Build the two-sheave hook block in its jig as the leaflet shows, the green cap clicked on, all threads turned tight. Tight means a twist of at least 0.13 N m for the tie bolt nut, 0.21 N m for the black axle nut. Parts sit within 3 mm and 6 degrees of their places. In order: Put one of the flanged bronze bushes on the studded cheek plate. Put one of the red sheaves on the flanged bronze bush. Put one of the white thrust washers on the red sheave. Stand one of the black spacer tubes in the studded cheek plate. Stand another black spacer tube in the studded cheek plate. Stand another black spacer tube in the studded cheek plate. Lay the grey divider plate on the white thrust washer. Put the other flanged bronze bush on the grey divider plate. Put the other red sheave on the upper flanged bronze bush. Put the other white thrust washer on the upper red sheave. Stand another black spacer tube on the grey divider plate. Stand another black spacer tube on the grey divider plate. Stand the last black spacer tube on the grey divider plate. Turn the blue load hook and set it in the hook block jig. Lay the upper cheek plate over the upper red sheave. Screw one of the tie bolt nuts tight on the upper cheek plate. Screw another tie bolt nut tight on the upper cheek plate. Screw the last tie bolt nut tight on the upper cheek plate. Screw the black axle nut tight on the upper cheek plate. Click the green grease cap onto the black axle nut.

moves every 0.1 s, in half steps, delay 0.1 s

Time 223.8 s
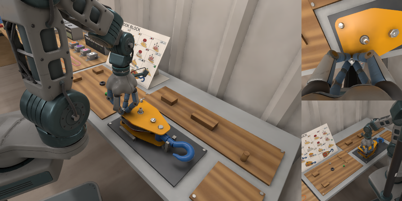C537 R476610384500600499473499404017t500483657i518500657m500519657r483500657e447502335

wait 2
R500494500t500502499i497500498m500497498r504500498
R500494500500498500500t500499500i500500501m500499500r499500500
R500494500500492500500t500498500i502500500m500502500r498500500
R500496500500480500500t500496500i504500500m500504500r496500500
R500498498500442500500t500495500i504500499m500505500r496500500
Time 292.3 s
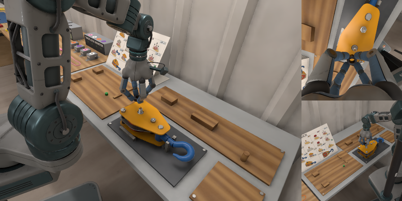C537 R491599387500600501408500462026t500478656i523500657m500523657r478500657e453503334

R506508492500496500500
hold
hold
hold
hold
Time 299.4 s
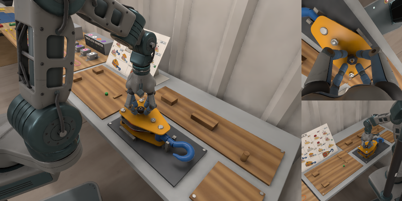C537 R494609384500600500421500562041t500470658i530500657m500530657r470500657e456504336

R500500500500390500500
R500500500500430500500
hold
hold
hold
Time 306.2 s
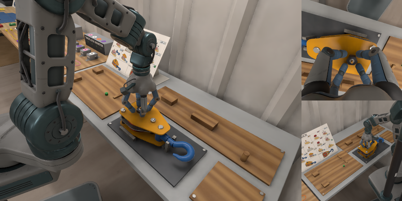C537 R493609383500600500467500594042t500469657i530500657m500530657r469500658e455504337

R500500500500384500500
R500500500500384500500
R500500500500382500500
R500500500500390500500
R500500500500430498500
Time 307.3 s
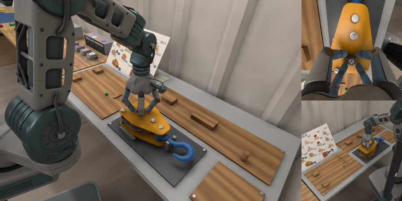C537 R493609384500600500400500495041t500469657i530500657m500530657r469500658e456505336

Rt500505500m500495500
Rt500505500i496500500m500495500r505500500
Rt500505500i496500500m500495500
Rt500505500i496500500m500499500r499500500
Rt500501500i501500500m500498499r501500499
Rt500503498i496500498m500493497r507500497
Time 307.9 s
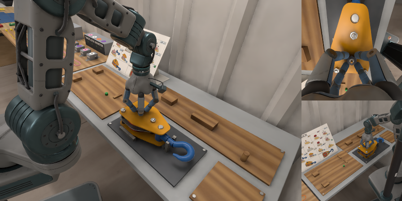C537 R494609384500600500400500495028t500477658i524500657m500525658r475500658e456505336

Rt500505497i492500496m500489495r511500496
hold
R500498500500508500500m500490496
R500498500500548500500
R500500500500592500500
R500500500500614500500t500505498
R500498500500620500500t500506498i491500497m500489496r511500496
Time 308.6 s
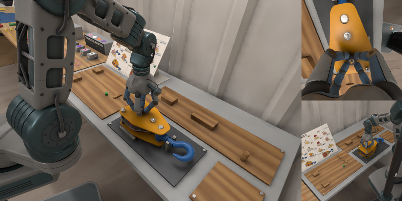C537 R493609384500600500404500528027t500477657i523500657m500523657r476500657e456504337

R500498500500620500500t500507497i490500496m500488495r512500495e500502498
R500500500500620500500m500487494
R500500500500618500500
R500500500500620500500t500507497
R502500500500620500500
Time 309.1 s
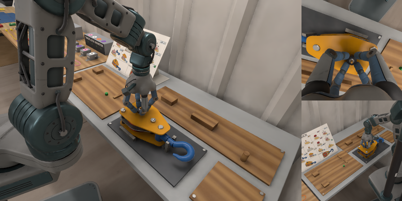C537 R493609384500600500481500598026t500477657i523500657m500523657r477500657e456504337

R502500500500618500500
R502500500500618500500
R502498500500620500500
R502498500500620500500
R502500500500620500500
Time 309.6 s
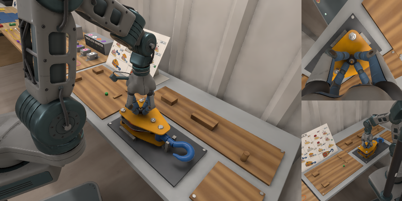C537 R493610384500600500578500563026t500477657i523500657m500523657r477500657e455503339

R502500500500620500500e500498500
R502498498500620500500
R502498498500618500500
R502500498500620500500
R502500498500620500500
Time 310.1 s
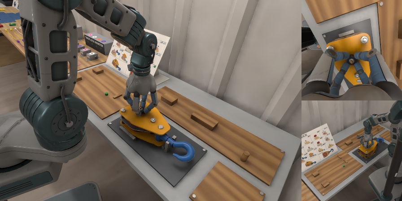C537 R493610384499600500592500460026t500477657i523500657m500523657r477500657e454503340

R502500498500620500500
R500500498500620498500
R500498498500618498500
R500498498500618500500e496498506
R500500498500612500500
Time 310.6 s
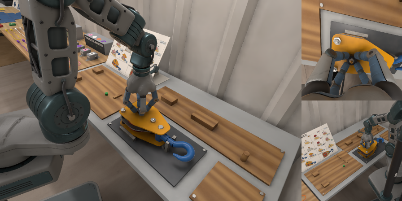C537 R494610384500600500507500400026t500477657i523500657m500523657r477500657e452502342

R500500498500572500500
hold
R500498498498504500500t500506498i492500497m500490496r510500496
Ri493500497m500491496r509500496
Ri492500497m500490496r510500496
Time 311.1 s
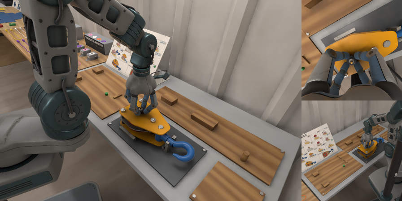C537 R494610384500600500455500411026t500477657i523500657m500523657r477500657e452502343

Rt500505497i493500497m500491496r508500496
R500500498500498500500t500502499i498500499m500497499r503500499
R500498498500496500500t500499500i501500500m500501500r499500500
R500498500500490500500t500497500i503500500m500503500r497500500
R500500500500480500500t500495500i505500500m500505500r495500500
R500500500500442500500t500494500i506500500m500507500r494500500
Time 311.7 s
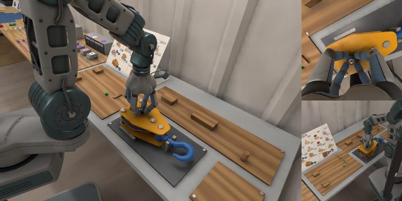C537 R494610384500600500458500409030t500475657i524500657m500525658r474500658e452502343

R500500500500404500500m500505500r496500500
R500500500500386500500t500498500
R500500500500382500500
R500500500500382500500
R500500500500382502500
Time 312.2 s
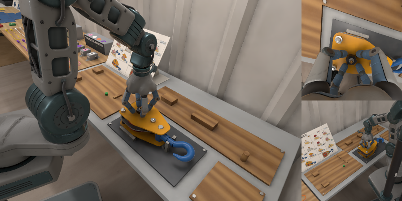C537 R494610384500600500536500407042t500470657i530500657m500531658r469500658e453502342

R500500500500382502500
R502500500500382500500
R500500500500382500500e506506488
R500500500500382500500
R500498500500382500500
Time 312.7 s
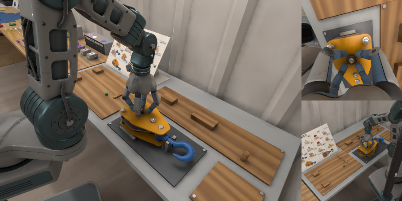C537 R494610384500600499599500488042t500470657i530500657m500531658r469500657e455503340

R500500500500384500500
R500500500500384500500
R500500500500382502500
R500500500500382500500
R500500502500382500500
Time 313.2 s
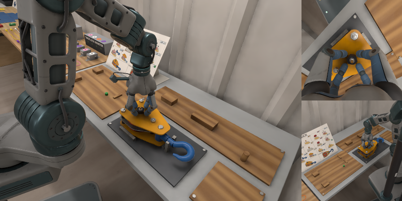C537 R494610384500600500558500582042t500470657i530500657m500531658r469500657e455504338

R500500500500382500500
R500500500500382500500
R500500500500382500500
R500498500500382500500
R500500500500382500500
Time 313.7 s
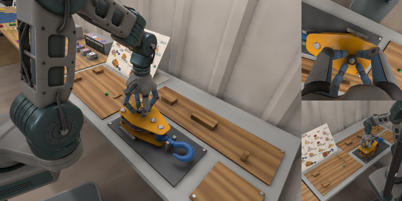C537 R494610384500600500455500589042t500470657i530500657m500531658r469500657e456504337

R500500500500382500500
R500500500500382500500
R500500500500390498500
R500500500500430498500
R500500500500474500500
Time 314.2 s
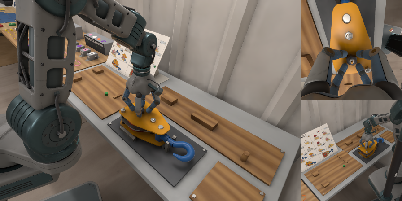C537 R494610384500600500400500505042t500470657i530500657m500531658r469500657e456505337

R500500500
hold
Rt500505500i496500500m500495500r505500500
hold
Rt500505500m500494500r505500500
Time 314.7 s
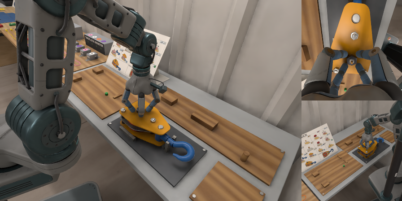C537 R494610384500600500400500493038t500472657i529500657m500529658r471500658e456505337

Rt500505500i496500500m500494500r505500500
Rt500505500i496500500m500494500r505500500
Rt500505500m500499500r501500500
Rt500499499i496500500m500500499
Rt500503499i498500499m500494498r505500498
Rt500506497i494500497m500488495r510500496
Rt500507498i493500497r511500496
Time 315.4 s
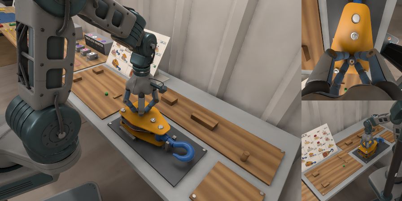C537 R494610384500600500400500493028t500477658i524500657m500524658r476500658e456505337

R500500500500508500500i493500497
R500498500500548500500i493500497m500489496
R500498500500592500500r510500496
R500500500500616500500t500507497i492500496m500488495r511500495
R500500500500620500500t500508497i490500496m500487495r512500495e500500498
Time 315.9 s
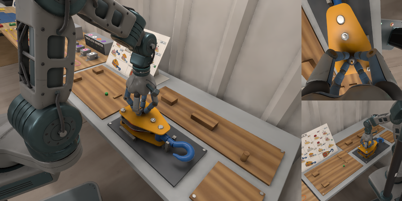C537 R494610384500600500407500537027t500478658i523500657m500523658r477500658e456505337

R500500500500620500500t500509496i489500495m500485493r513500494
R500500498500620500500
R502500500500620500500
R502500500500620500500
R502498500500620500500
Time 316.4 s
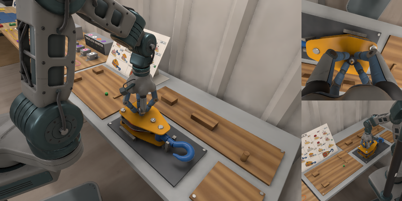C537 R493610384500600500490500600026t500478657i523500657m500523658r477500657e456504337

R502498500500620500500
R502500500500620500500
R502500498500620500500
R502498498500620500500e500500498
R502498498500620500500
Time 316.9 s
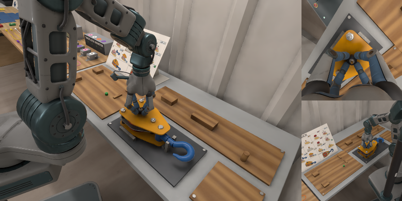C537 R493610384500600500584500555026t500478657i523500657m500523658r477500657e455503339

R502500498500620500500
R502500498500620500500
R502498498500620498500
R502498498500620500500
R502500498500620500500
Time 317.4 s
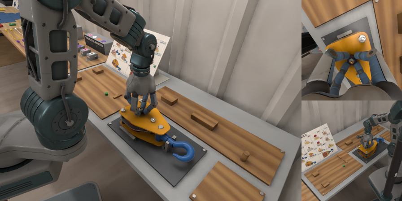C537 R493610384500600500587500451026t500478657i523500657m500523658r477500657e454503340

R500500498500620500500
R500498498500620500500e496498504
R500498498500620500500
R500500498500620500500
R500500498498612500500m500486494
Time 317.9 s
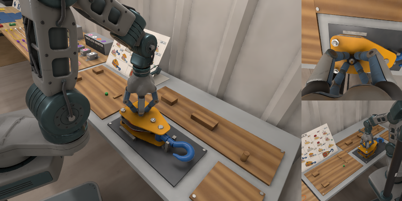C537 R493610384500600501496501400026t500478657i523500657m500523658r477500657e453502342

R500498498498572500500
R500498498500528500500
hold
hold
Rt500506497i492500497m500490496r510500496
R500496498500496500500t500502499i497500499m500496499r503500499
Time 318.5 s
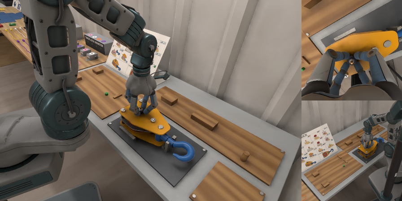C537 R493610384500600500455500411026t500478657i523500657m500523658r477500657e452502343

R500496498500490500500t500499500i501500500m500501500r499500500
R500498498500478500500t500497500i503500500m500503500r497500500
R500498498500442500500t500495500i505500500m500505500r495500500
R500498500500404500500t500493499i507500500m500507499r493500499
R500500500500386500500t500494499i504500500m500505499r496500499e512504486
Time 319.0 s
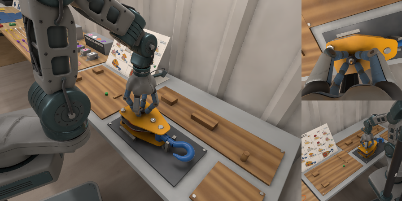C537 R494610383500600500483500401035t500473658i527500657m500527658r473500658e452502343

R500500500500382500500t500497500r498500500
R500500500500382500500t500500501m500501500
R500500502500382500500t500501500m500499500
R500500502500382500500t500501500m500499500
R500500498500382500500
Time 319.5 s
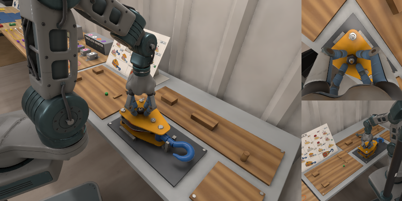C537 R494610384500600500579500439042t500469657i530500657m500531657r469500658e454503340

R500500500500382500500
R500500500500382500500
R500500500500382500500
R500500500500382502500
R500500500500382502500
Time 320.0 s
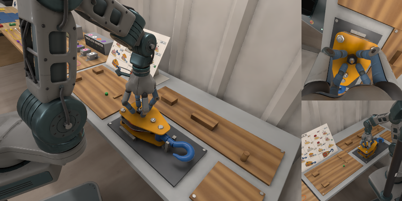C537 R494610384500600500591500541042t500469657i530500657m500530657r469500658e455503339

R500500500500382500500
R500498500500382500500
R500498500500382500500
R500500500500382500500
R500500500500382500500
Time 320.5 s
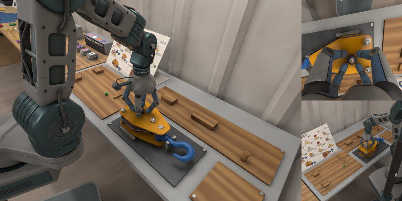C537 R494610384500600500507500600042t500469657i530500657m500530657r469500658e455504338

R500500500500382500500
R500500500500382500500
R500500500500382498500
R500500500500380498500
R500500500500382500500
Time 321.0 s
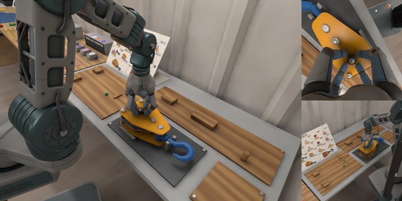C537 R494610384501600500415500553042t500469657i530500657m500530657r469500658e456504337

R500502500500390500500
R500502500500430500500
R500500500500472500500
hold
hold
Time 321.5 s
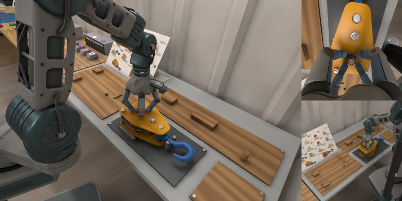C537 R494610384500600500400500491042t500469657i530500657m500530657r469500658e456505337

Rt500505500i496500501m500495500r506500500
hold
Rt500505500i496500500m500495500r506500500
Rt500505500i494500500m500495500r506500500
Rt500505500i494500500m500495500r506500500
Rt500505500i495500500m500500499r501500499
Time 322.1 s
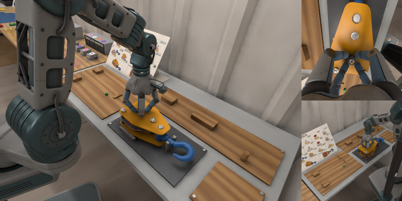C537 R494610384500600500400500492031t500475658i525500658m500525658r475500658e456505337

Rt500503498i496500498m500495498r506500497
Rt500507496i489500494m500487494r514500493
Rt500509495i486500492m500484493r517500492
Ri486500493
R500500500500508500500i487500494r516500493
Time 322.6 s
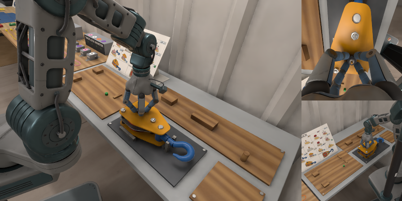C537 R494610384500600500400500492026t500478657i522500657m500523657r477500657e456505337

R500500500500548500500
R500498500500592500500e500502496
R500498500500614500500i486500493m500485493
R500500500500618500500t500510495i484500492m500483492r518500491
R500500500500618500500t500511495i482500491m500481491r520500490
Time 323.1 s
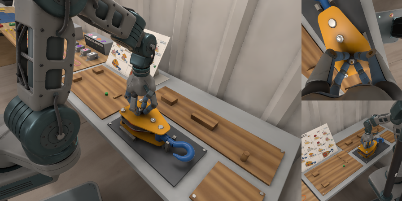C537 R493610384500600500416500554026t500478657i522500657m500523657r477500658e456505336

R500498500500618500500t500512495i481500491m500480491r521500490
R502498500500618500500
R502500500500618500500
R502500500500618500500
R502500500500618500500
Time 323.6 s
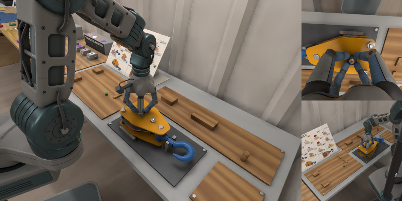C537 R493610384500600500508500600026t500478657i522500657m500523657r477500657e456504338

R502500500500618500500
R502500500500618500500
R502500500500618500500e502500500
R502500500500618500500
R504500498500618500500
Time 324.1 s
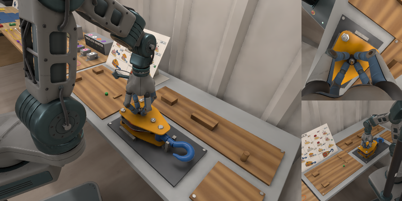C537 R493610384500600499591500541026t500478657i522500657m500523657r477500657e455503339

R504500498500618500500
R502500498500618500500
R502500498500618500500
R502500498500618500500
R502500498500614500500
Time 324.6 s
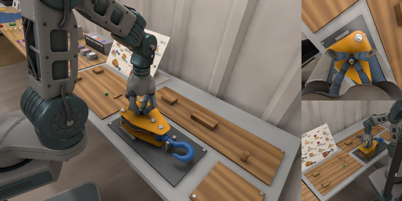C537 R493610384499600500579500439026t500478657i522500657m500523657r477500658e455503341

R502498498500596500500
R502498498500574498500
R502500498500558498500
R502500498500550500500e500500498
R502500498500542500500
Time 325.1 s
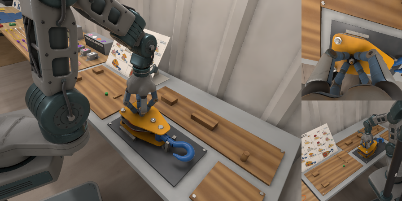C537 R494610384500600500518500402026t500478657i522500657m500523657r477500658e453502342

R502498498500536500500
R500498498500528500500
R500500498500520500500
R500498498500512498500
hold
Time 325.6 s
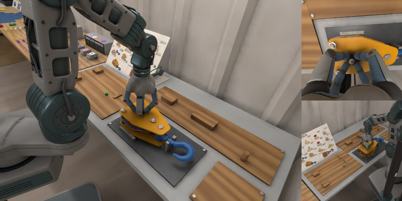C537 R494610384500600500491500400026t500478657i522500657m500523657r477500658e453502342

hold
R502500498500510500500
R502500498500520500500
R502498498500524500500
R500498498500524500500
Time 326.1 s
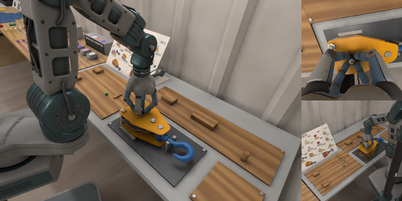C537 R494610384500600500482500402026t500478657i522500657m500523657r477500658e453502343

hold
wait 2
Rt500506497i490500495m499490495r511500495
R502496498500504500500t500501500i500500499m500499500r499500500
R502494498t500498500i502500500m500502500r498500500
R500488498t500496500i504500500m500504500r496500500
